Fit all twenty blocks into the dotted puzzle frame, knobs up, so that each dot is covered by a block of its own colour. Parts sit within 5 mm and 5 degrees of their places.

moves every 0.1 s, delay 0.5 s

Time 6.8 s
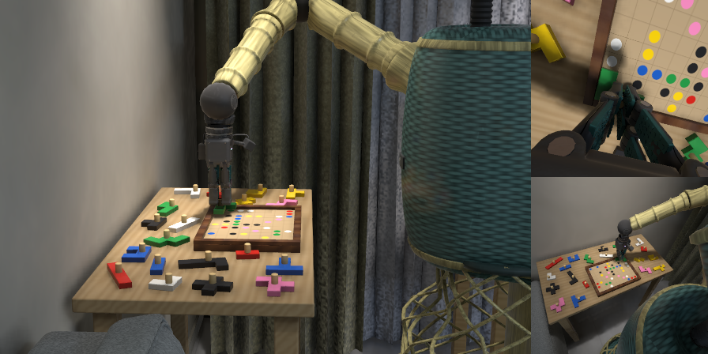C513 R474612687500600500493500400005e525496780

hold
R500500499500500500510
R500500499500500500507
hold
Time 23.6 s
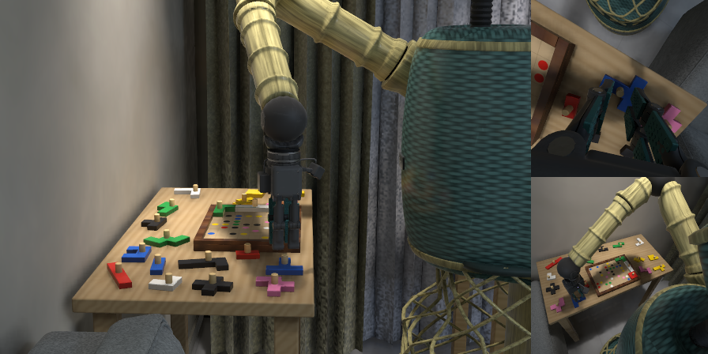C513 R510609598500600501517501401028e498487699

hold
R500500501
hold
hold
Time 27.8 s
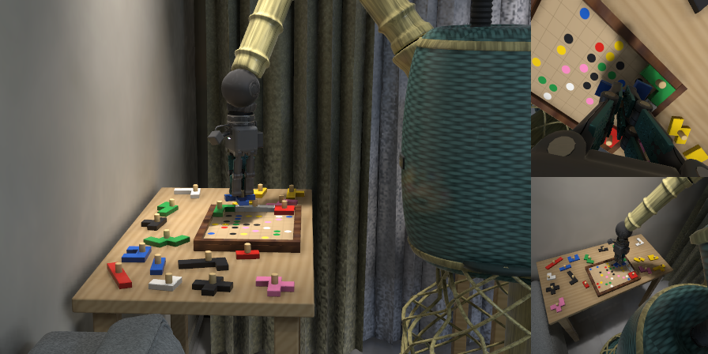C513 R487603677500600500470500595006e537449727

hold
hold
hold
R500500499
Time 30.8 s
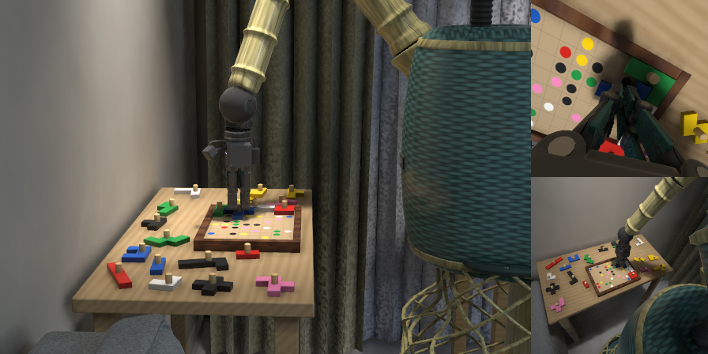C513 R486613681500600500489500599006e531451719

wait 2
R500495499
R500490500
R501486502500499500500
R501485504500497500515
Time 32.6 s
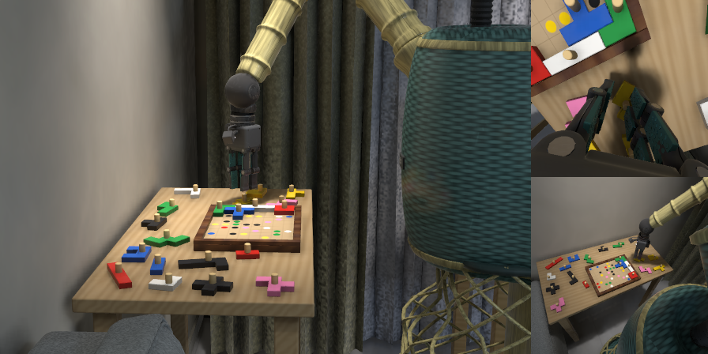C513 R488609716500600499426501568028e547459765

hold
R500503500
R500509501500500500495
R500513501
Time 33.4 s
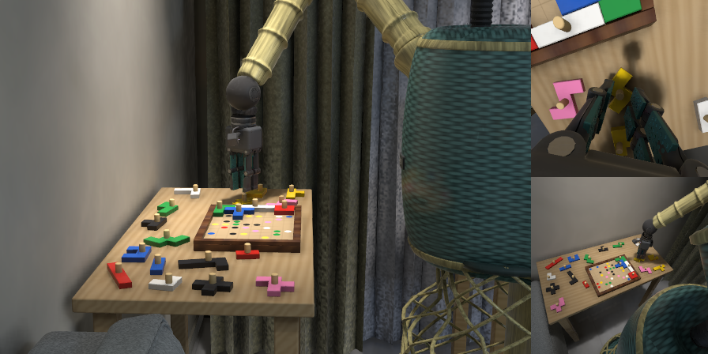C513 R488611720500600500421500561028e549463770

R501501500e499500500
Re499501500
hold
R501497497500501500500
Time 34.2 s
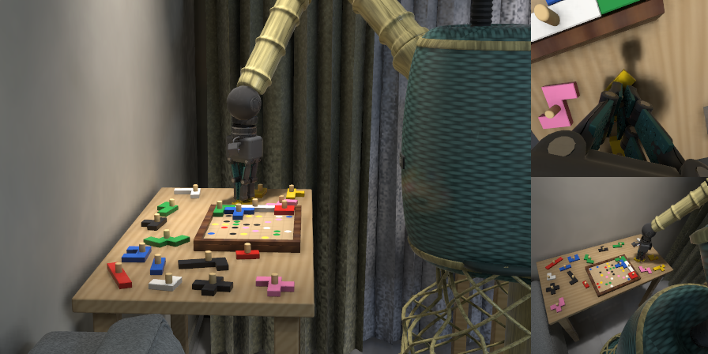C513 R488617720500600500421500561006e544465769

R515476442500527499500e499470445
R515489443499527499500e493475440
R513498449499524500500e490482442
R511503462499518500500
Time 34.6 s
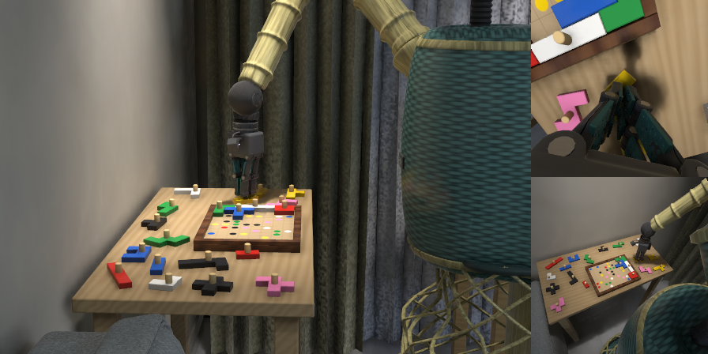C513 R489611715499600500428500569006e546461766

R506504478499510500500
R502502491499505499500
hold
R500500499499500500500
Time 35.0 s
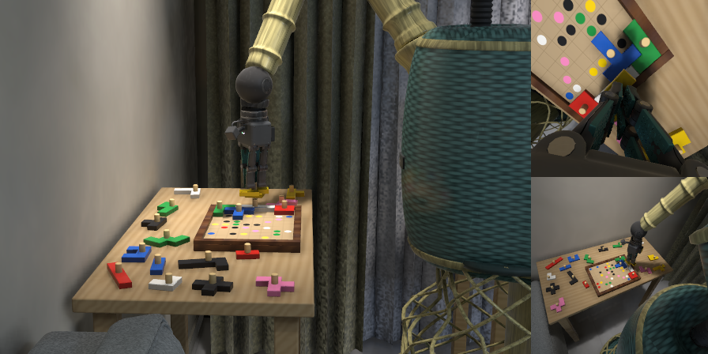C513 R496602691500600501459499591006e546447741

hold
hold
R500501500500497500500
R500502500500493500500
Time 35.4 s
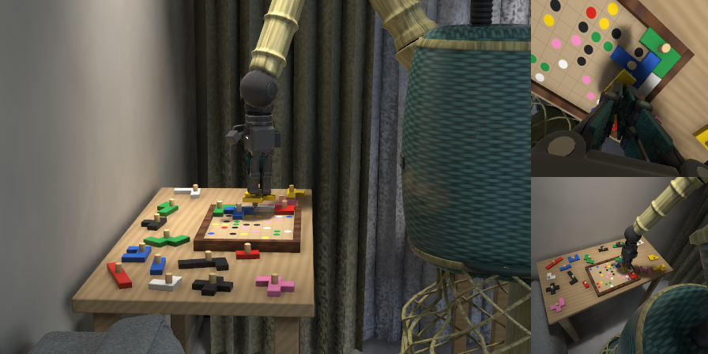C513 R498604683500600501472500596006e543444727

R500503500500492500500
R500505500500494500500
R500508500500496500500
R500510500
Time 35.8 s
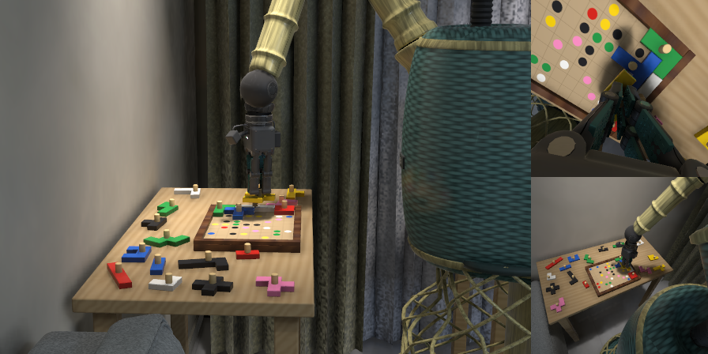C513 R498604683500600500471500596006e543444728

R500510500
R500509500
R500507500
R500506500
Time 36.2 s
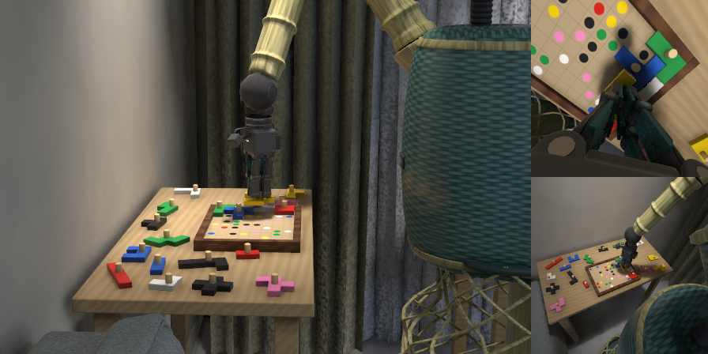C513 R498606683500600500462500592006e541446729

R501505500500501500500
R501504500
R500503500
R500503500
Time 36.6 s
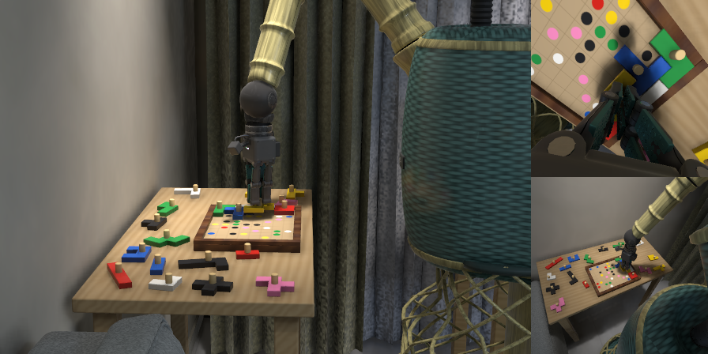C513 R498610683500600500461500592006e538448726

hold
hold
R500501500500500500510
R500500500500500500507
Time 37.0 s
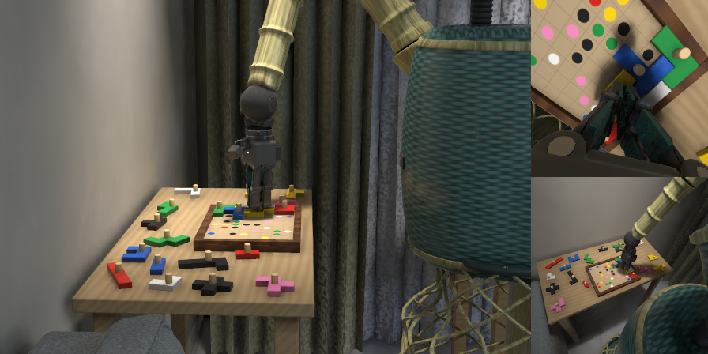C513 R498612683500600500462500592006e536448724

hold
hold
hold
R500500500
R500499500
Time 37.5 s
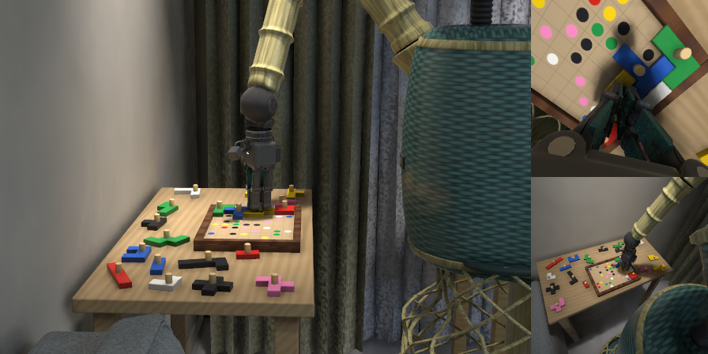C513 R498613683500600500462500592006e535448723

R500494500
R500488500e510496511
R499485500e511496514
R494486499500497500515e508499516
R481492496500489500500e496509519
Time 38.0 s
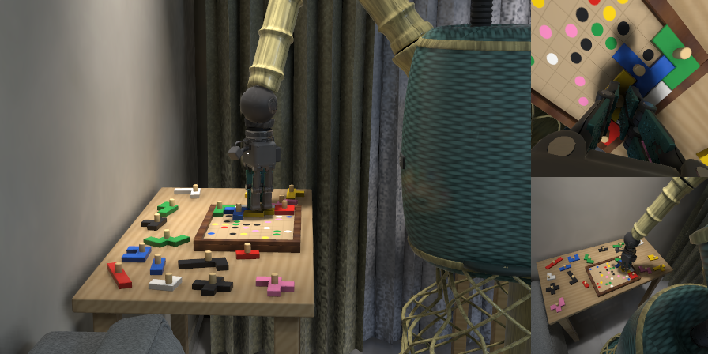C513 R498613683500600500462500592013e535449724

R467498494500480500500e484519523
R454501493500472500500e474529527
R445500491500466500500e469536528
R441500490500464500500e468539524
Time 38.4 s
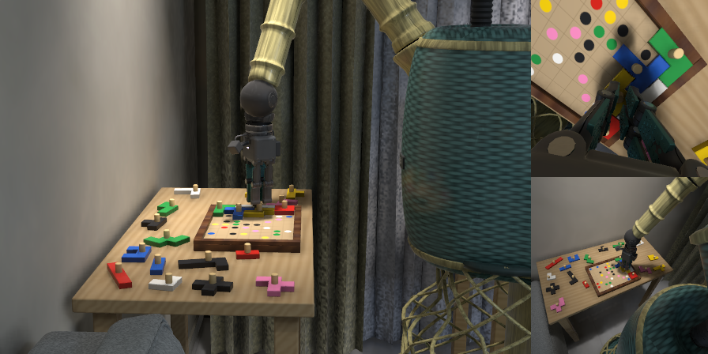C513 R498608683500600500462500592013e539447727

R441501489500463501500e468540518
R441501489500463501500e469540513
R442502490500465501500e470539507
R447506491500468501500e472537502
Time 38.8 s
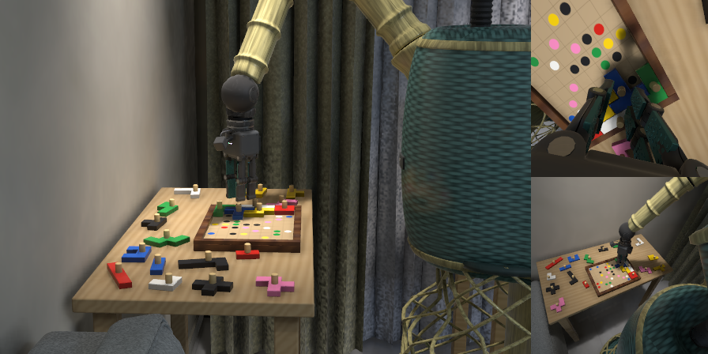C513 R484606681500600500437500578028e533455737

R457508492500473501500
R473507494500482501500
R487504496500491502500
R496501498
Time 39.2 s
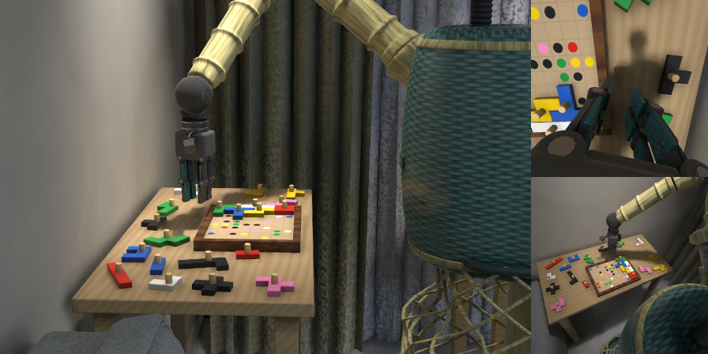C513 R458606676501600500405501532028e519473746

hold
hold
R500507499
R500513499499500500495
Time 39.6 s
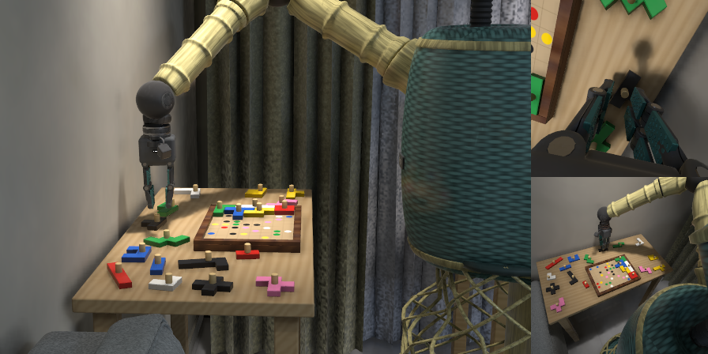C513 R439609673501600501400501492028e508486746

R500515499
R500513500500500500493
R500509500
R500505500500500500480
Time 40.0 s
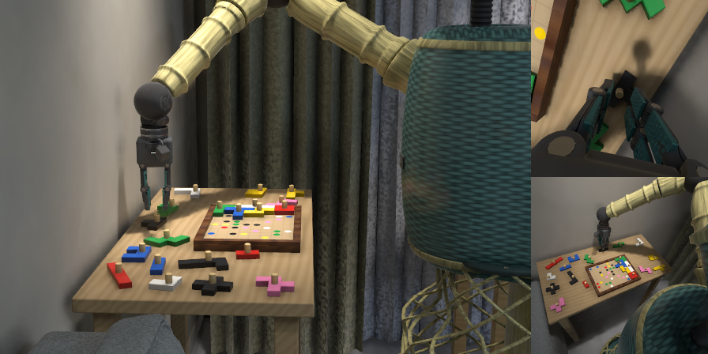C513 R438609673500600501401500490028e508487746

hold
hold
hold
R501499499
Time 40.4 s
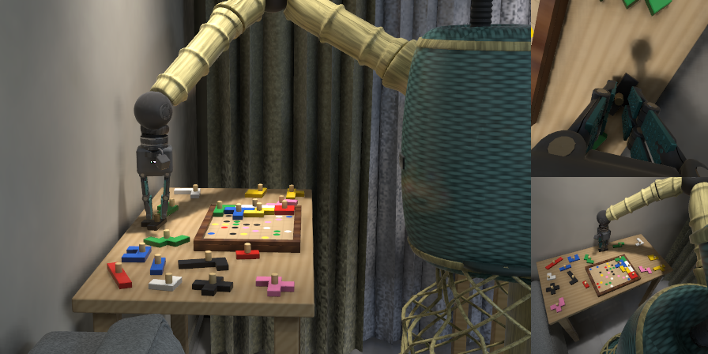C513 R438615672500600500401500490020e506489745

R504495500
R511488500500499500500e508492507
R527476501500497500500e518482514
R544468502500496500500e528472518
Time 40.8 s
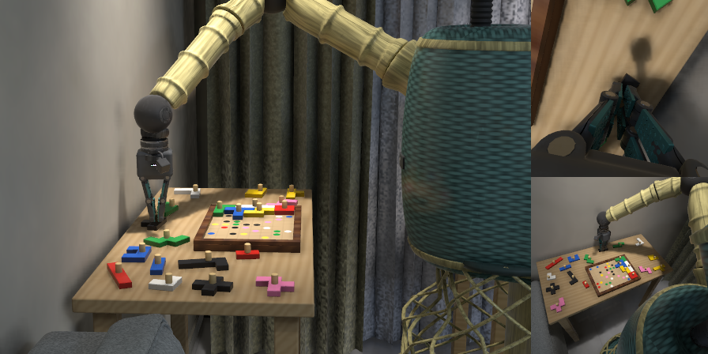C513 R438617673500600500401500490006e505490744

R558470503500495500500e533469520
R564480503500494499500e532474519
R560493503501494498500e525481515
R551501503501495498500e517488510
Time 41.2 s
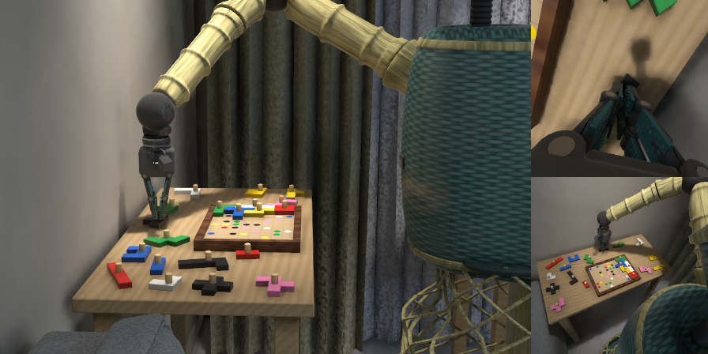C513 R440614673500600500401500489005e507488746

R533504501500497499500
R517503500500498499500
R506502500
hold
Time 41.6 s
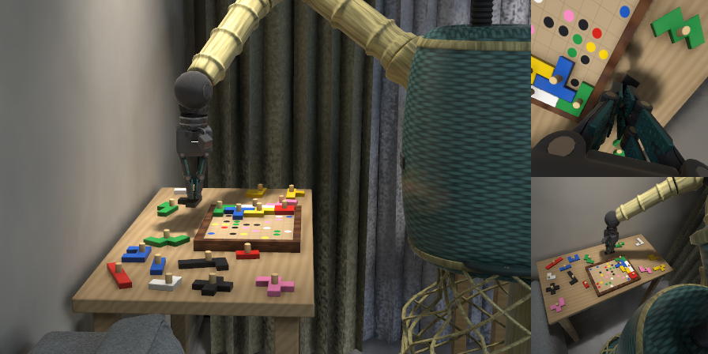C513 R463603674498600500402498482005e521475754

R501500500
hold
hold
R500503499500499500500
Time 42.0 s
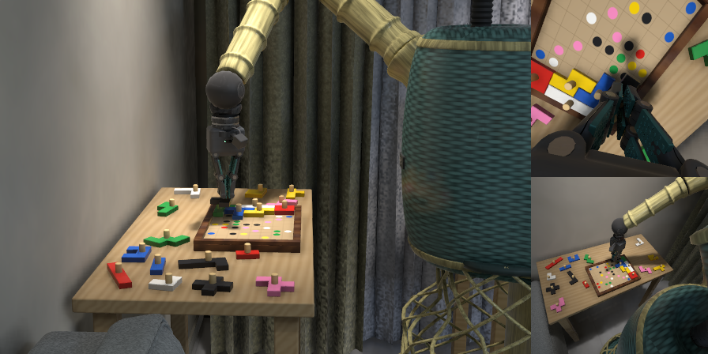C513 R479604675499600500403500476005e526472756

R500508498
R500511498500499500500
R501511499
R501510500
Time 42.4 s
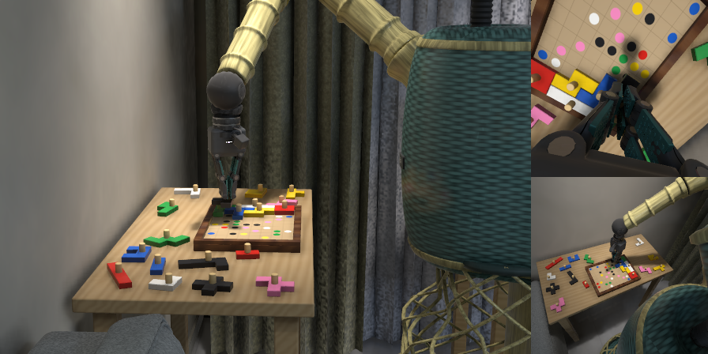C513 R479604675500600500403500476005e526472757

R500508500
R500507500
R500506500
R500504500
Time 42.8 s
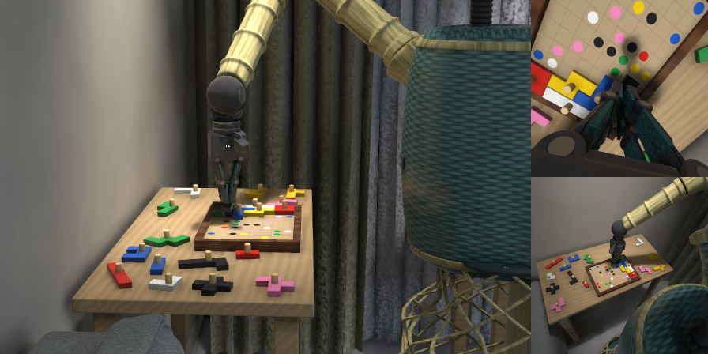C513 R479607674500600500403500475005e524473755

R500503501e498504502
R501503501
R501502500
R500501499
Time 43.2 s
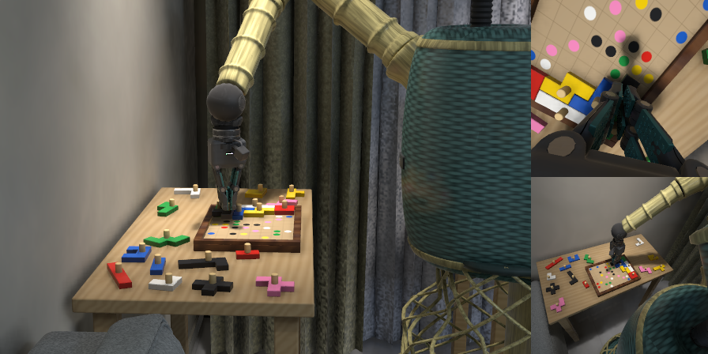C513 R480611674500600500403500475005e522474754

hold
hold
R500500500500500500510
R500500500500500500507
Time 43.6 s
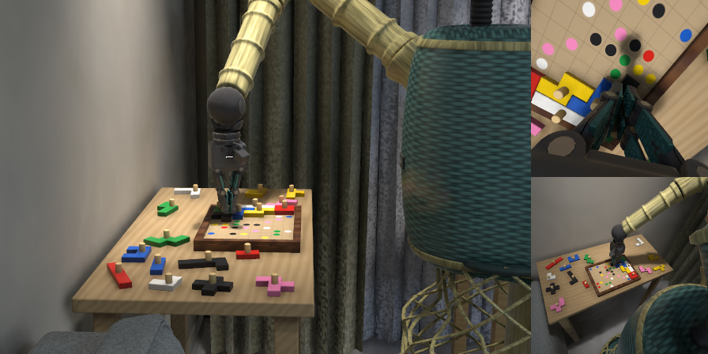C513 R480613675500600500403500475005e521475754

hold
hold
hold
R500494500
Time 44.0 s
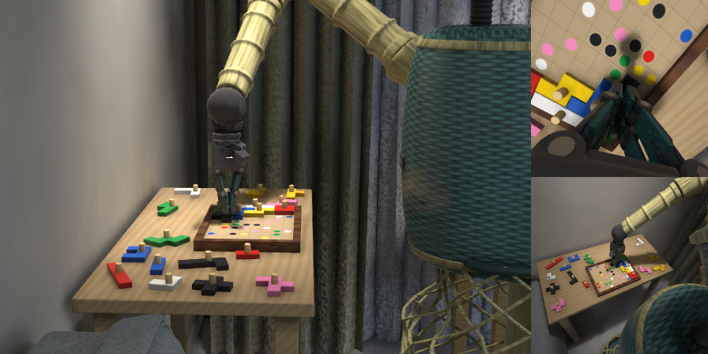C513 R480613675500600500403500475005e521475754

R500488499
R500485498
R499486494500497500515
R496491482500490500500
R493497468500482500500e483508484
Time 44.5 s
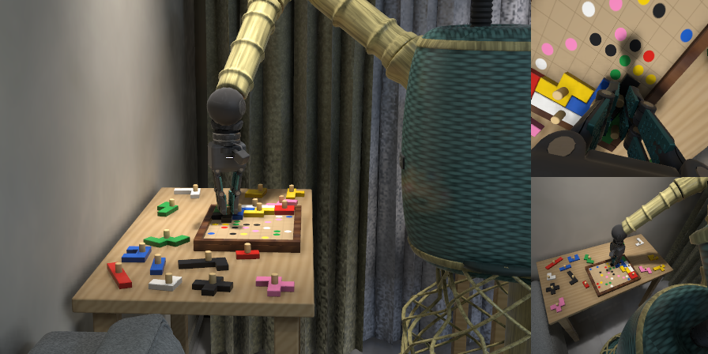C513 R480613675500600500403500475013e521475754

R490500454500474500500e474514475
R488500444500468500500e470517467
R487500439500465500500e469519463
R487500438500464500500e470521462
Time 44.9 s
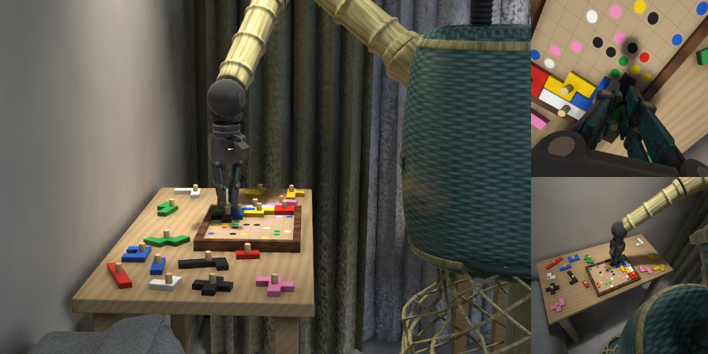C513 R479607674500600500404500473018e524473755

R487500439499464501500e472522461
R487500439499465501500e474523461
R486500439499465500500e476524459
R486501438499464500500e478525457
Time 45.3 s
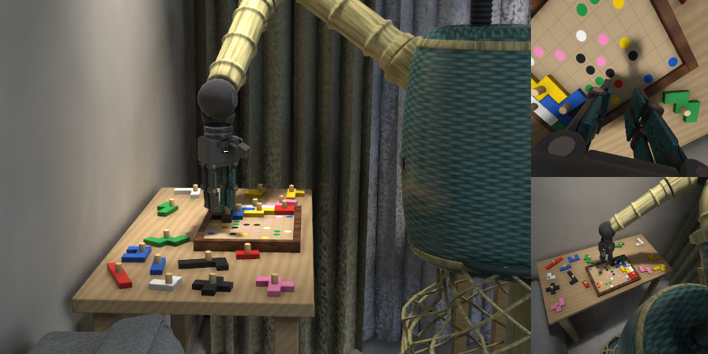C513 R475606655500600500420500440028e513478744

R486500438499464501500e480526456
R487500439499464501500e483527455
R487501439499465501500e485528454
R487502440499465501500e487530452
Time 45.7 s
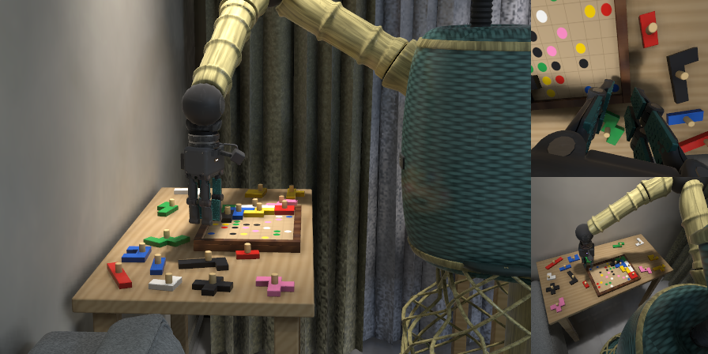C513 R469606628500600501464501407028e501488726

R487505445499468501500e491527455
R490508454499474501500e494525460
R493507471500483501500
R496505486500491501500
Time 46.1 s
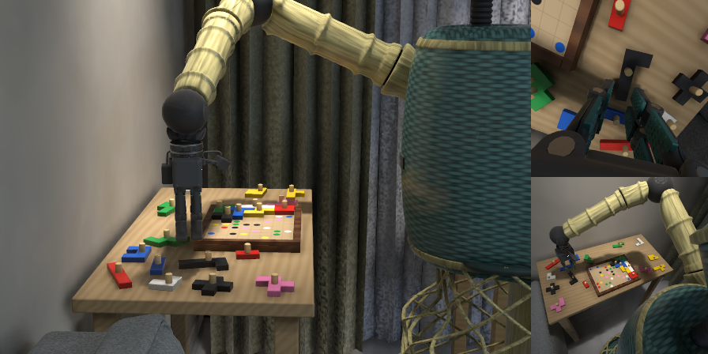C513 R463606600501600501518500402028e492499706

R498502496499497501500
hold
hold
R500500500
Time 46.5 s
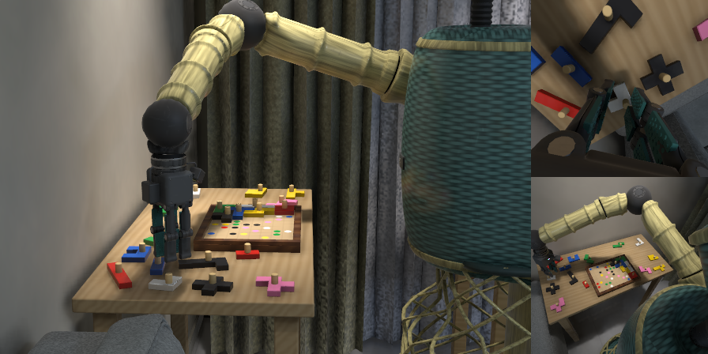C513 R458608576501600500561500421028e487512687

R500501500
R501506500
R501512500500500500495
R501515499
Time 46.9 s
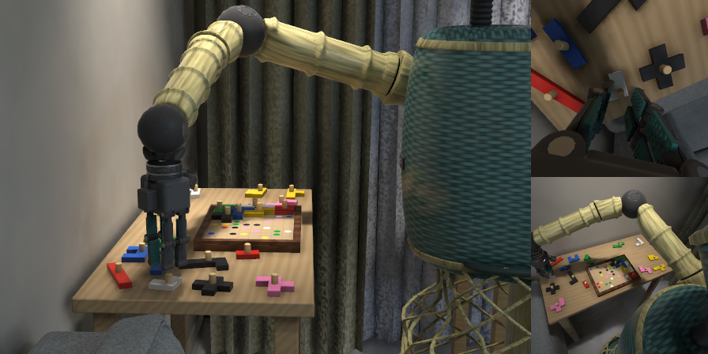C513 R457610573500600500568500426028e487514683

R500513499500500500495
R500509500
R501505500500500500480
R501502500
hold
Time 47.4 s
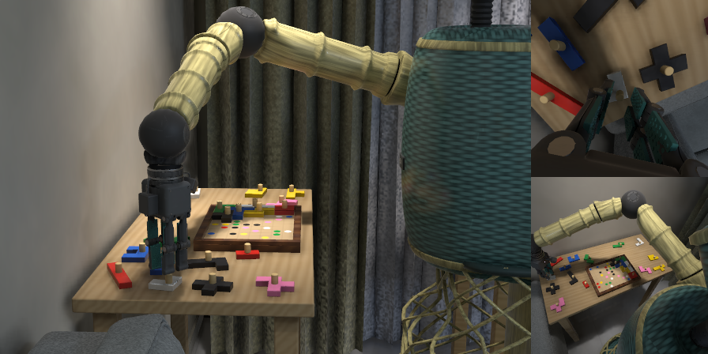C513 R457612573500600500568500426025e487515682

hold
R500499501
R501495504500503500500
R504489509500507500500e501491510
